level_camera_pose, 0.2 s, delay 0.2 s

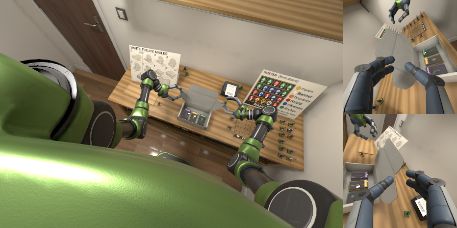R 353 737 398, -56 28 78, 61 -50 62, 26, tips 0 -22 145, 12 21 146, -12 21 147. L 58 763 475, 95 30 0, -22 71 -67, 21, tips 0 19 145, 12 -19 145, -12 -20 146. Base. Head 22 67. Camera 999, 0 92 39, 100 0 0
R588684349444528578561450562026t500500500i500500500m500500500 L515691369595530500478571433021t500500500i500500500m500500500 B500500500 E500500

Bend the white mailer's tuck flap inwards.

R586686357442530576569469565026 L521686383595529513503531405026t500503501i500498501m500499501
